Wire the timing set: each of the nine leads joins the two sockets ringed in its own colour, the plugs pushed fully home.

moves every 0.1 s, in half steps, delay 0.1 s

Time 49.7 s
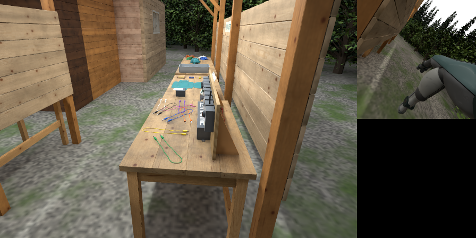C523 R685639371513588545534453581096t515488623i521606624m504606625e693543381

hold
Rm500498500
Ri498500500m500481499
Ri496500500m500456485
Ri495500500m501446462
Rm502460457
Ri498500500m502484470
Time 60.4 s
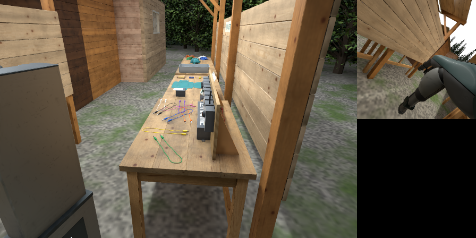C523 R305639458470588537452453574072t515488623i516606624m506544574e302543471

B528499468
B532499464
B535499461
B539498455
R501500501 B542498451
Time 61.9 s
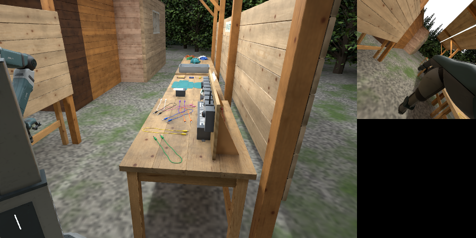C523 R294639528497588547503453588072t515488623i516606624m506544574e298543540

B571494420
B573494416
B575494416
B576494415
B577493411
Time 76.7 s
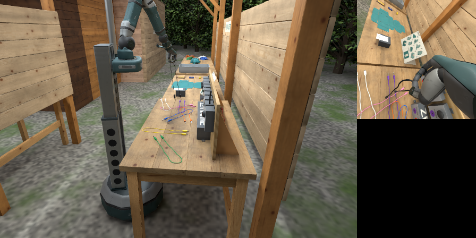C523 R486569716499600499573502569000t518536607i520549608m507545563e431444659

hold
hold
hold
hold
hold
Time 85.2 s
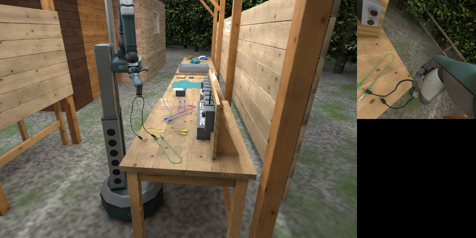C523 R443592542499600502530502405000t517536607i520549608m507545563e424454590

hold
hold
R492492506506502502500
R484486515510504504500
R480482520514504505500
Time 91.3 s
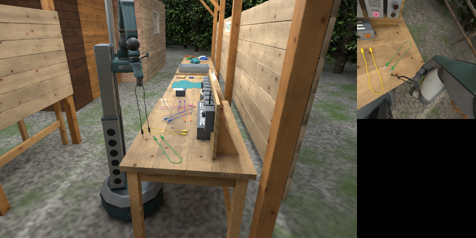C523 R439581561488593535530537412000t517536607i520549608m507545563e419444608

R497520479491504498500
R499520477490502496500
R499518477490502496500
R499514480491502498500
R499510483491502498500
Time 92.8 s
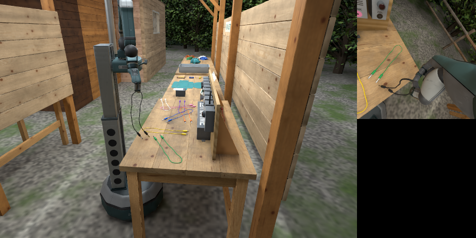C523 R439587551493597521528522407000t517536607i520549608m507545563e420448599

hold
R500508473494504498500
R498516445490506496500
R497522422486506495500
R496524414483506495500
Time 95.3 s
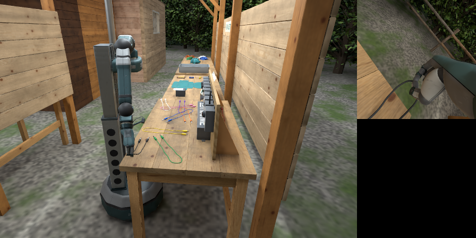C523 R441651473500600501517501401000t517536607i520549608m507545563e423529554

R506556481494500498500
R506556481494500498500
R506556481
R503550487496500499500
R502532504
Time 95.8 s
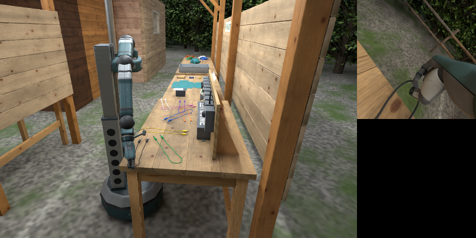C523 R442667468501600497517497401000t517536607i520549608m507545563e423550558

R500514521497498500500
R500502518t501508495i501495495m500500502
Rt500498498i499509498m500499507
Rt500491501i498518500m500499507
R500500500t499488501i497518501m500500506
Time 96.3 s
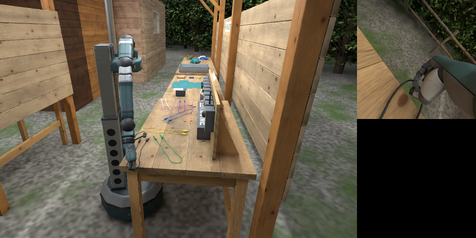C523 R442667471500600497518497402006t517531607i518562607m507544570e423549557

Rt500491500i498511501m499500505
Rt500497499i499503500
hold
Rm500500501
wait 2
R500484506
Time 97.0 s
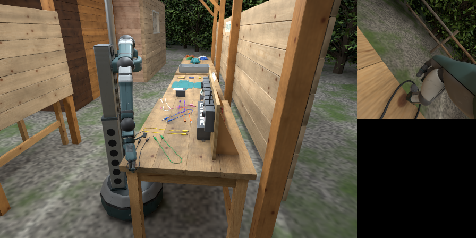C523 R442667471500600497518497402015t517526606i517568608m506544574e423549557

R499466513
R499450513
R499448510
R500438506
R501432501
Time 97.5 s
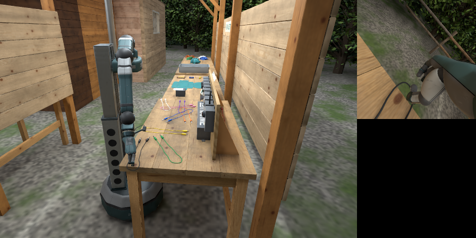C523 R442656474501600496518496402015t517526606i517568608m506544574e424533554

R500436500
R500450500
R500472500
hold
R500500500
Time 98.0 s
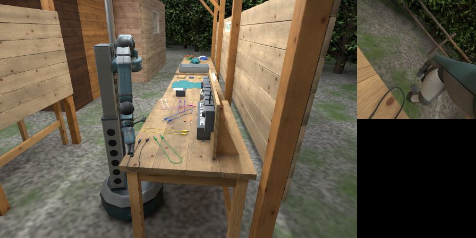C523 R442645474501600497518496402015t517526606i517568608m506544574e424522554

hold
R502500504
R510502528500498500500t500503499i500497499m500500499
R520502555500494500500t500501500i500499500m500500501
R533506586500490500500t500504499i500496499m500500499
R542506607500488500500t500499500i500500501m500500501
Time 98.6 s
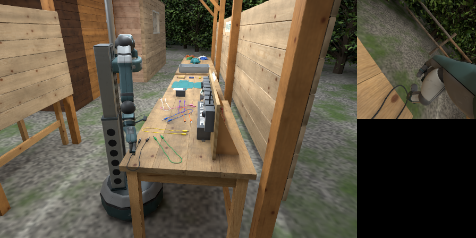C523 R446646484501600496521496402012t517528606i517566607m506543574e427517554

R547508619501486501500t500503499i500496499m500500499
R548508623503486500500t500499501i500501500m500500501
R548508623503484500500i500501500
R550508625500482500500
R551508623500480500500
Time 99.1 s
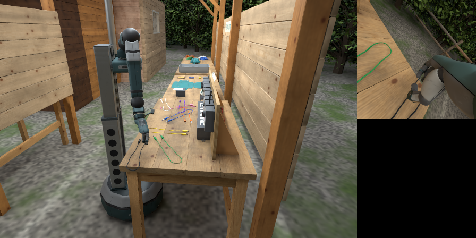C523 R457648515501600497534496406012t517528606i517566607m506543574e437510558

R551510626503480500500
R551508626503478500500
R550508625503476500500
R550508625501474501500
R553508624500472500500
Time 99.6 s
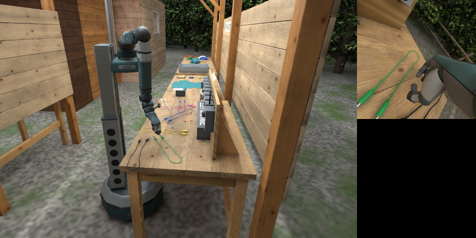C523 R468649543501600498551498414012t517528606i517566607m506543574e453509566

R551508626501470499500
R553510627503468500500
R551510626501466501500
R551508626500464500500
R550508627501462499500
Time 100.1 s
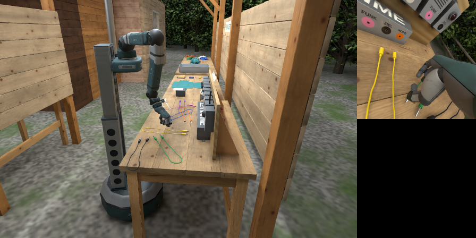C523 R480651575501600498573498432012t517528606i517566607m506543574e472514581

R552508629503460500500
R552508629501458501500
R552508629501458501500
R550508630501458499500
R550508630501458499500
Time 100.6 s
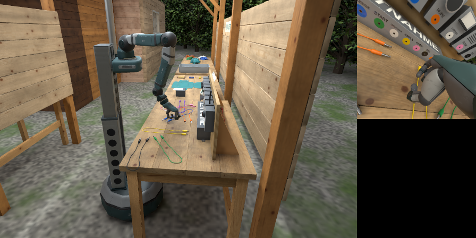C523 R494654609501600499594499465012t517528606i517566607m506543574e488517608

R550506630503458500500
R550506630501460501500
R552506629501460501500
R552508629500462500500
R550506630501464499500
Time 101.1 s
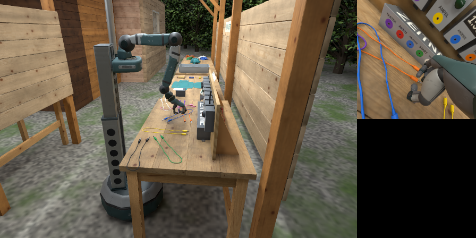C523 R505655638500600499600500497012t517528606i517566607m506543574e494516637

R547506630503466500500
R549506629501468501500
R547506628500470500500
R546506623500474500500
R541506617501478501500
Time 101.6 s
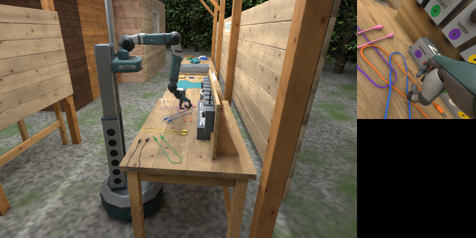C523 R518657673500600499596500528012t517528606i517566607m506543574e491517661

R533504596501482499500
R524502569501488499500
R512502538500494500500
hold
R500500503
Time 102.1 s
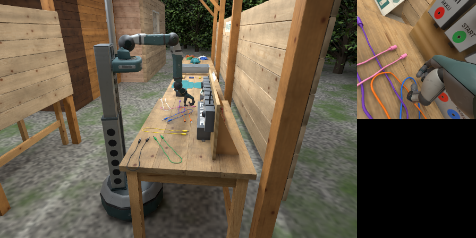C523 R524658688500600500593500537012t517528606i517566607m506543574e488518669

hold
R499502504t500505500i500495500
R494512516500496500500
R489524530500492500500i500495500
R485532538500490500500
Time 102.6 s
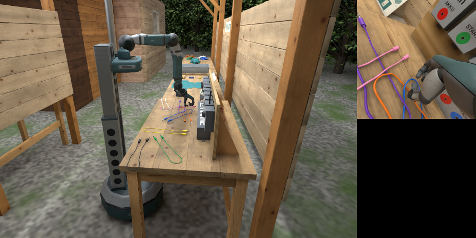C523 R523661691500600500592500540005t517532606i518562608m506543574e487521671

R487532536500492500500t500500499i500498499m500500499
R490528523501494499500t500501500i500499500m500501500
R494526510t501501499i501496499m500500499
R499524504t500500501i500500501m500500501
R499522501i500501500
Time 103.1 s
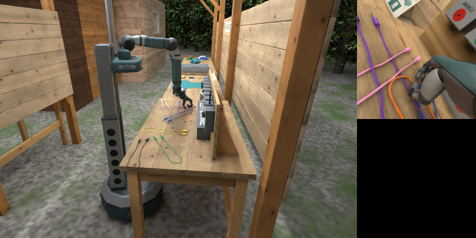C523 R521668696500600500590500544002t518534606i519559607m506543574e485528675

R500514500
hold
Rt500504500i500496501
hold
Rt500504500
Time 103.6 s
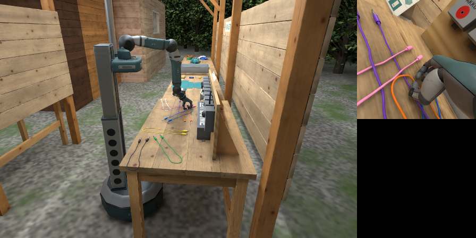C523 R521669696501600500590499544000t517536606i518558608m506543575e485530675

Ri500495500
Rt500502500
Ri500495500
R499504499t500502500i500496500
Rt500504500i500496500
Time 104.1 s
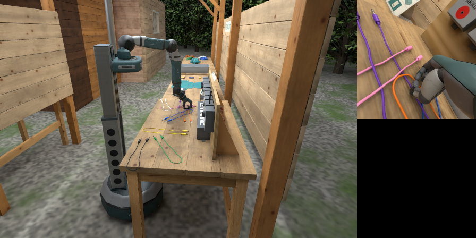C523 R521669696501600500590499544000t517538607i519553608m506543574e485530675

Ri500496500
R499506499499500501500t501500500i500498500
R499506499t501504497i501496497m500500499
Rt502509495i502492495m500500497
Rt502513493i502489493
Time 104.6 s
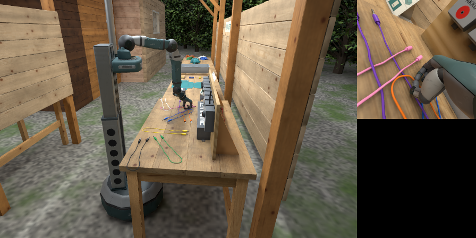C523 R521669696500600500590500544000t518539606i521552607m506543572e485530675

Rm500500497
Rm500500497
Rm500500497
Rm500500497
R500502497m500500497
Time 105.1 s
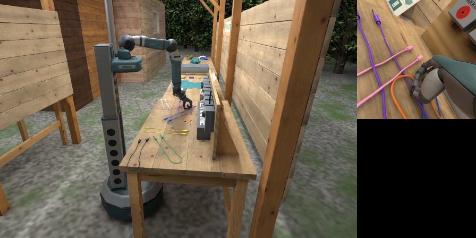C523 R521669696500600500590500544000t518539606i520553607m506543568e485530675

R497488497m500500497
R496470499m500500497
R493448502499498501500m500500497
R489436506m500501498
R486432509499496501500
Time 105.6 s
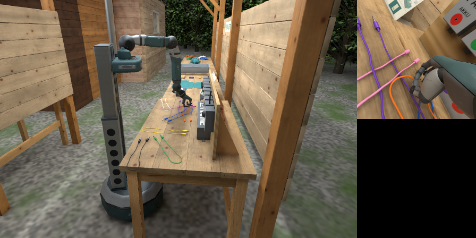C523 R519659697500600500589501545000t518539607i520553608m506544563e485520676

R486432509m500501499
R486430506499498501500
R483426504499498501500
R483424501
R484424500499498501500
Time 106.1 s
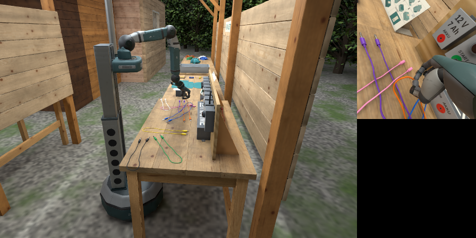C523 R515642698499600499588501547000t518539607i520553608m506545563e482501676

R484422500
R484422500
R484422500500498500500
R487424499
R489432498
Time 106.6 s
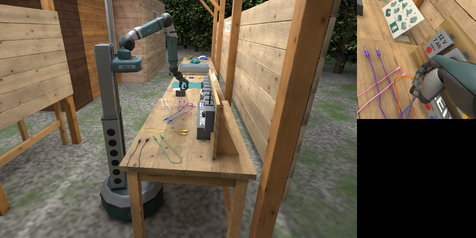C523 R511622698499600499588501548000t518539607i520553608m506545563e474482673

R490444499
R494466500
hold
R500500500
hold
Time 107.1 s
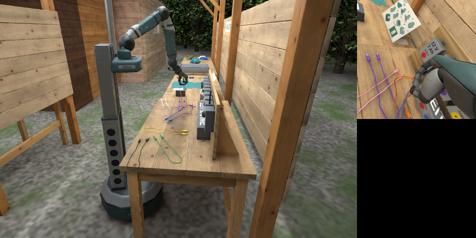C523 R510614698499600499588502548000t518539607i520553608m506545563e470475671

hold
R499496499
R501476493500502500500
R500452484500504500500
R500436479500504500500
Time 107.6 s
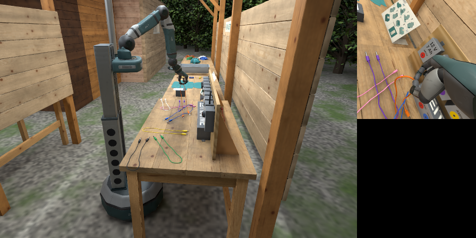C523 R510608696499600499588502547000t518539607i520553608m506545563e468471669

R499430477500504500500
R500430479500504500500
R501430477500504500500
R500430476499506501500
R499430477
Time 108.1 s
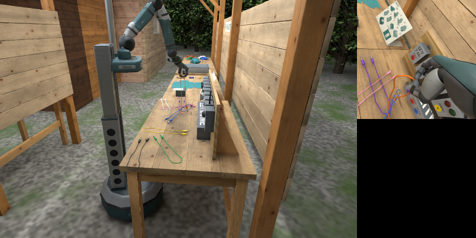C523 R510591691499600499590501543000t518539607i520553608m506545563e457457661

R495432479500504500500
R493434481500504500500
R492436479
R492434479500504500500
R490434481
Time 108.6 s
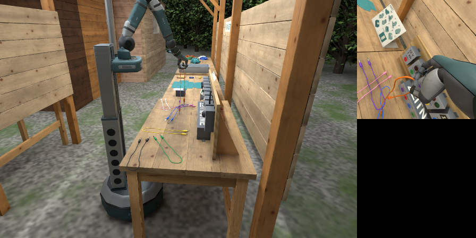C523 R508572685499600500592501540000t518539607i520553608m506545563e442446652

R489436482499504501500
R491440484
R492446485500502500500
R497466489500502500500
hold
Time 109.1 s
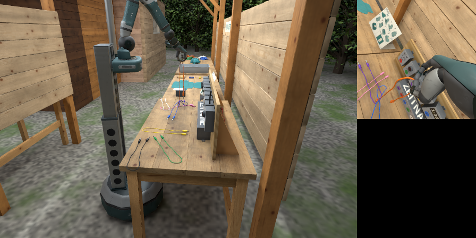C523 R506560681499600499592502538000t518539607i520553608m506545563e428441645

hold
R501502501
hold
hold
hold
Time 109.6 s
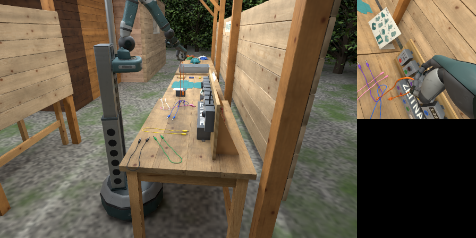C523 R506560682498600499592502538000t518539607i520553608m506545563e428441645

R493498520500494500500
R486496543500488500500
R479494559500484500500
R475494564500482500500
R476494567500482500500
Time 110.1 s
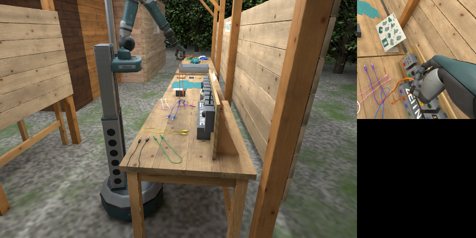C523 R502559693499600499587502549000t518539607i520553608m506545563e427441647

R476494567500482500500
R474494568501482501500
R474494568501484501500
R477494562501486501500
R479496551500488500500
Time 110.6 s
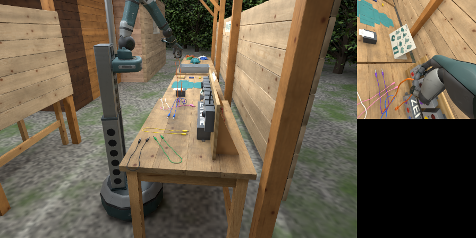C523 R496558709498600498579502561000t518539607i520553608m506545563e428441652

R486496531501492499500
hold
R497500503
hold
hold
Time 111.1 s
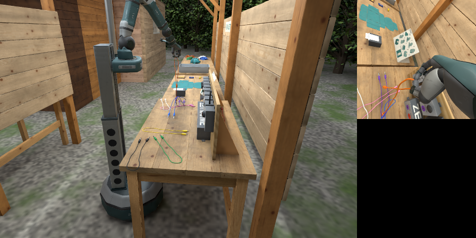C523 R495558712499600499578501563000t518539607i520553608m506545563e428442653

hold
hold
R500500494
R503502476499506501500
R506506451497510503500
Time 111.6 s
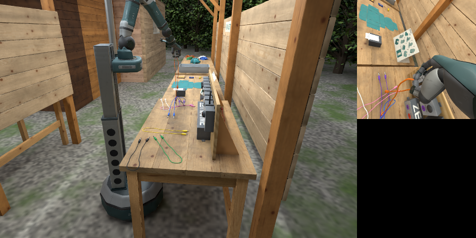C523 R495558709498600499579502561000t518539607i520553608m506545563e427441652

R506510436496514504500
R509510430496516504500
R509510430498518506500
R510512429496518504500
R510512429496516504500
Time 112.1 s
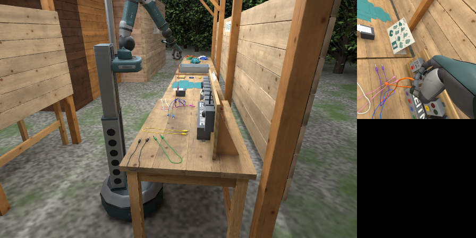C523 R497561693494600497586507550000t518539607i520553608m506545563e426441648

R508510427496518504500
R508512427498518506500
R508514427498518506500
R507518432496518507500
R505520437496516507500
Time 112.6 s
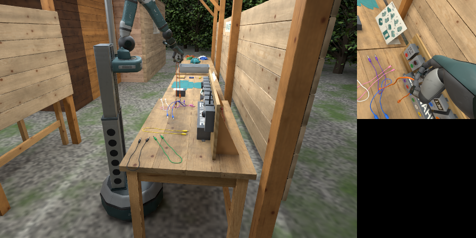C523 R498565675487599496593513534000t518539607i520553608m506545563e427440645

R502522443496514507500
R498522448495512509500
R496524451496512510500
R496526453496512510500
R496528453496512510500
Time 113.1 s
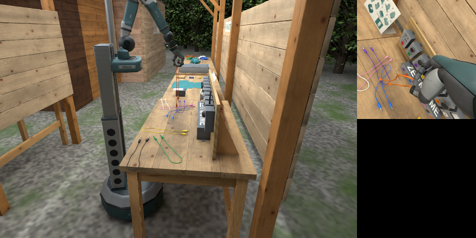C523 R497571663479598495595522523000t518539607i520553608m506545563e431441643

R496528453498512511500
R494528455498512511500
R496526456498512509500
R493526456499512507500
R492526458499512507500
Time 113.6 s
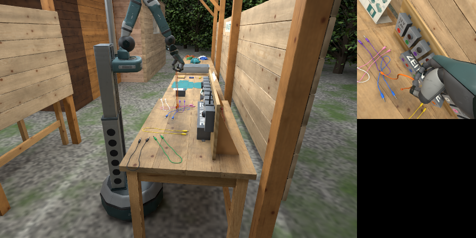C523 R495578652470595496595530512000t518539607i520553608m506545563e438443642

R490528459499512510500
R492526461499512510500
R492526461499512507500
R492524464499510507500
R494516473499506504500
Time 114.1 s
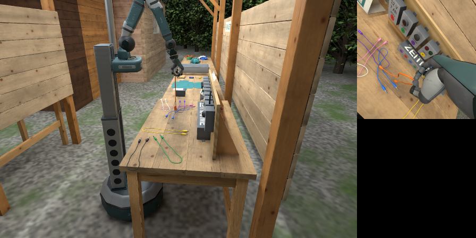C523 R493584644463593499593537503000t518539607i520553608m506545563e445446639

hold
hold
hold
hold
hold
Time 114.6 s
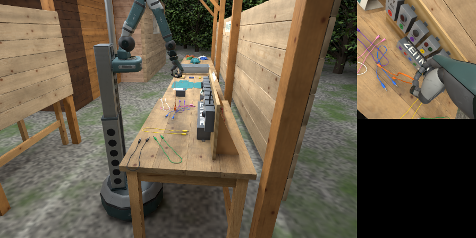C523 R492585643463593499593537502000t518539607i520553608m506545563e446447638

hold
hold
R502496513500496497500
R504490525500492494500
R505488534501490493500
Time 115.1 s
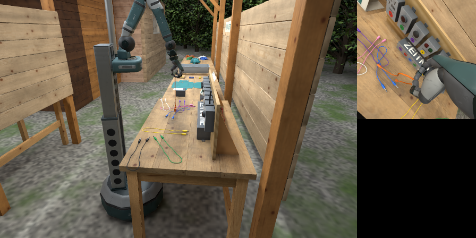C523 R493584645464593498593536504000t518539607i520553608m506545563e445446639

R506488535501490493500
R508488534501490493500
R508488536501488493500
R509484548502486491500
R509478559502484489500
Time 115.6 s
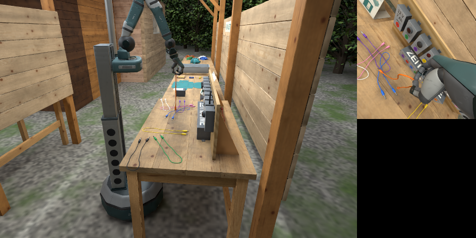C523 R495580655472596495595528516000t518539607i520553608m506545563e442445642

R507472565503482487500
R505470563503482487500
R505470561503482487500
R508470560503484487500
R505468558505486488500
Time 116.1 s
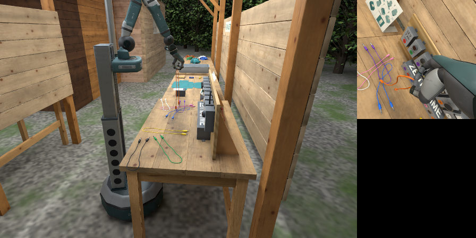C523 R498573670484599494594517531000t518539607i520553608m506545563e435443646

R503464554505488488500
R498462544505490488500
R496464534504490490500
R486470525501492499500
R480476520499494504500
